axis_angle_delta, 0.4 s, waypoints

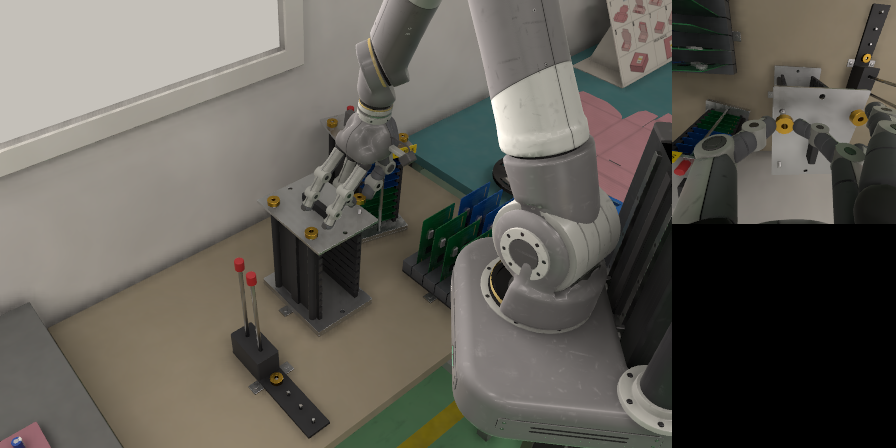R 324 -352 1051, 9 0 -100, 67 74 7, 20, tips 0 -22 176, 30 106 171, 0 21 178, -30 106 170. Base. Camera 265 623 1826, 8 -75 -66, -99 -12 1

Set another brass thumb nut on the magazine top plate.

position: 0.0 0.0 -0.6; rotation: -0.96 -0.18 -0.21 0.6; gripper: 0.6; thumb: 0.0 0.5 -0.2; index: 0.0 0.0 -0.1; middle: 0.0 -0.5 -0.2; ring: 0.0 0.0 0.0
base: 0.0 0.0 0.0
